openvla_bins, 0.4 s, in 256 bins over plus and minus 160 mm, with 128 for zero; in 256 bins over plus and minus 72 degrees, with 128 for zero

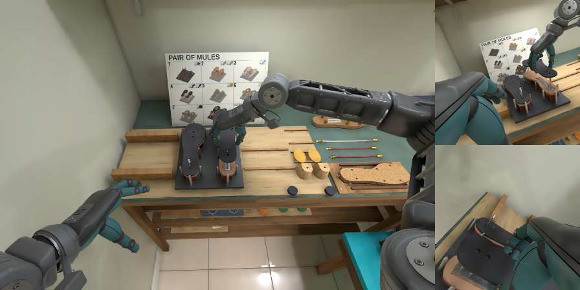R 33 -11 646, -2 61 79, -100 -5 1, 48, tips 15 15 124, 23 79 125, 7 78 125, -10 43 56. L -166 149 416, 37 44 82, 2 87 -49, 96, tips 15 12 123, 21 -106 124, 4 -106 125, -13 -107 122. Head -46 50. Camera 1523, 0 -64 -77

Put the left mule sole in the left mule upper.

129 130 130 130 128 128 90 128 128 128 128 128 128 128 128 128 128 128 128 128 128 128 128 128 128 255 128 128 128 128 128 128 128 128 128 128 128 128 128 128
